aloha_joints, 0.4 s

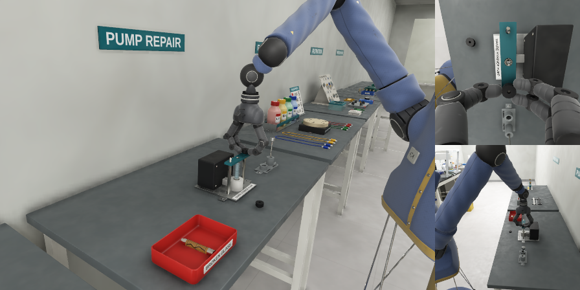R joints 147 16 -141 113 -42 38 -148, 690 -84 947, 0 0 -100, 84 -54 0, 17, tips 0 -21 159, 15 19 160, -15 19 160. Torso joints 464. Camera 715 891 1289, 7 -95 -31, -99 -9 4
[2.559, 0.273, -2.462, 1.978, -0.729, 0.669, -2.582, 0.11, 0.000, -0.021, 0.159, 0.015, 0.019, 0.160, -0.015, 0.019, 0.160, 0.464]

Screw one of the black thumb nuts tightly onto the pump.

[2.554, 0.279, -2.452, 1.977, -0.742, 0.667, -2.548, 0.00, 0.000, -0.003, 0.148, 0.015, 0.004, 0.152, -0.015, 0.003, 0.151, 0.464]
